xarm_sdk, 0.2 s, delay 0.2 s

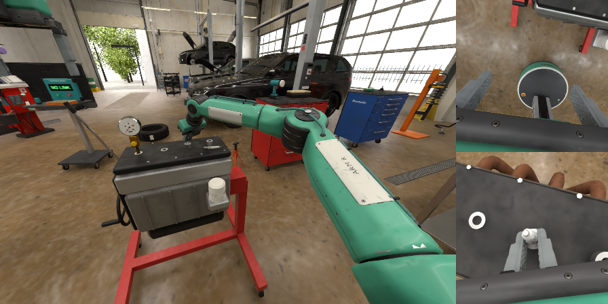R 846 -58 48, 51 26 -82, 45 -89 0, 16. L 616 236 336, 0 0 -100, 0 -100 0, 110. Camera 145 -28 335, 84 -28 -47, -32 -95 0
right.set_servo_cartesian([845.7, -58.1, 47.9, -179.9, -35.1, 27.0])
right.set_gripper_position(120)
left.set_servo_cartesian([615.8, 235.9, 335.8, 179.9, 0.2, 0.0])
left.set_gripper_position(850)

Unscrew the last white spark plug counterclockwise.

right.set_servo_cartesian([846.3, -63.3, 49.1, -179.6, -35.1, 62.3])
right.set_gripper_position(0)
left.set_servo_cartesian([613.9, 236.6, 335.9, 180.1, 0.1, 0.0])
